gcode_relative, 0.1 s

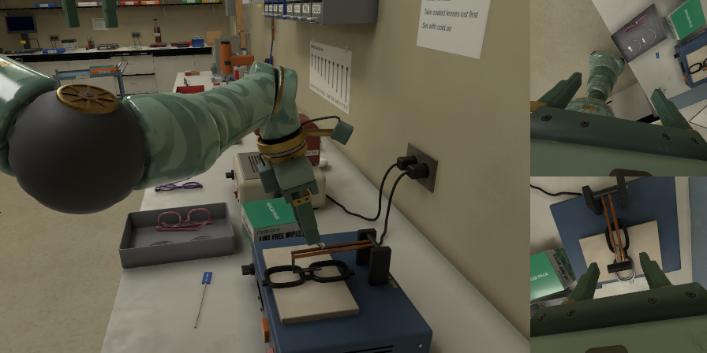R 426 -524 1101, 18 -18 -97, -71 -70 0, 64. L 404 -82 1395, 0 0 -100, 0 -100 0, 110. Camera -45 -800 1412, 74 55 -39, 59 -81 -3

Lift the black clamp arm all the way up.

T1 G91 G1 X0.6 Y-0.5 Z-2.5
